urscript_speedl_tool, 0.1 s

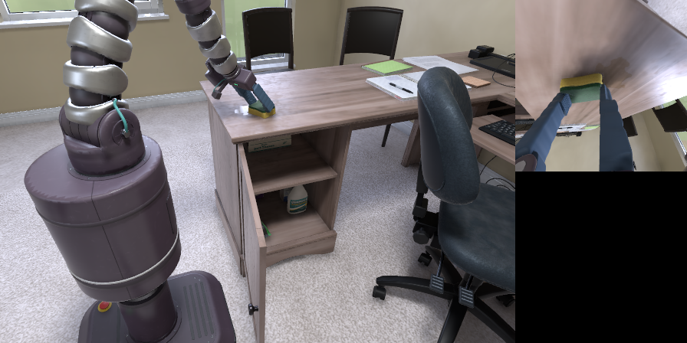R -15 474 1137, 38 79 48, -78 -1 63, 69. Camera 1277, 0 57 82, 100 0 0

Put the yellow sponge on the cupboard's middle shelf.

speedl(in_tool([0.096, 0.071, -0.084, 0.00, 0.00, 0.00]), a=5)
rq_move(107)
